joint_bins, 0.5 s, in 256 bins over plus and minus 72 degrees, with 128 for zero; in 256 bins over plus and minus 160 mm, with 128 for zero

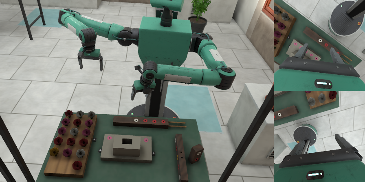R joints 12 103 6 131 -69 95 -139, 363 -413 1099, 0 0 -100, 0 -100 0, 110. L joints 94 11 -86 97 -79 83 -64, 491 -106 1029, -11 -21 -97, -50 86 -13, 80. Torso joints 616. Base. Camera 1400 -43 1845, -76 -7 -65, -12 99 4

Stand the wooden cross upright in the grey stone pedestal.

128 128 128 128 128 128 128 255 118 134 126 133 121 111 158 185 128 128 128 128
